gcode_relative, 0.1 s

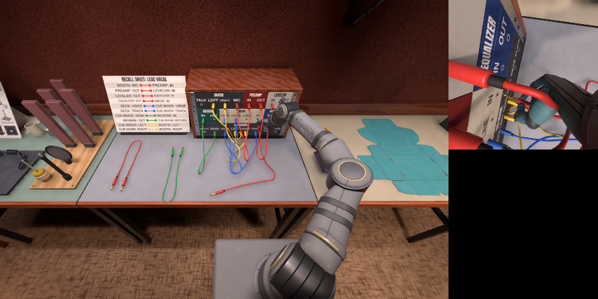R 675 -9 138, 60 69 -42, -10 -45 -89, 1, tips 13 29 90, 15 48 93, 5 38 52. Base. Head 0 49. Camera 18 158 710, 66 0 -75, 0 -100 0

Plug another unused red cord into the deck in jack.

G91 G1 X0.8 Y0.3 Z-0.9 A0.0 B-0.8 C1.4 S0.0
